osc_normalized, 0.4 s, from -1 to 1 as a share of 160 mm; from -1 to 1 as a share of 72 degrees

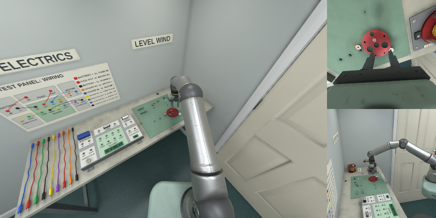R 679 81 80, -10 -6 -99, 27 -96 3, 40. Head 2 45. Camera 13 153 719, 70 3 -71, 4 -100 0

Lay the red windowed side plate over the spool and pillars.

[-0.048, 0.068, -0.139, -0.020, 0.017, 0.148, 0.05, 0.000, 0.000]
